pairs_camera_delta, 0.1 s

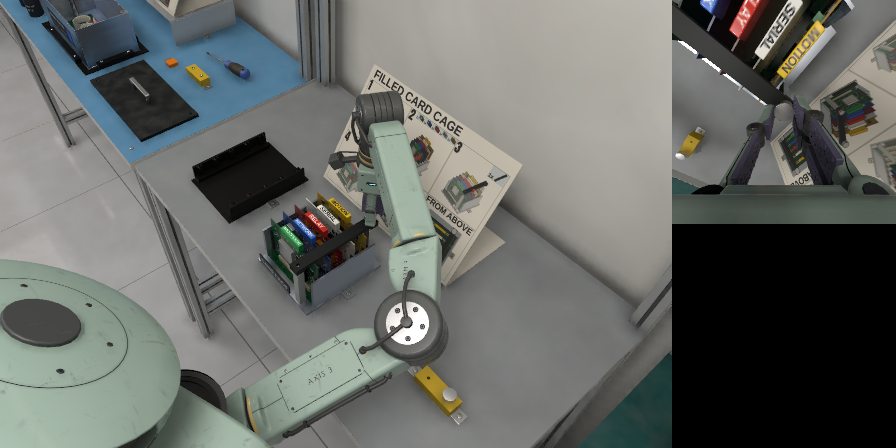R 71 -24 1117, 0 65 76, 20 -74 64, 23. Base. Camera 989, 0 -65 -76

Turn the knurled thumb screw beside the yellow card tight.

position x=+0 y=+0 z=+0 rotation rx=+0.0 ry=+17.6 rz=+20.5 grip=-23 | base forward=+0 left=+0 turn_left=+0.0
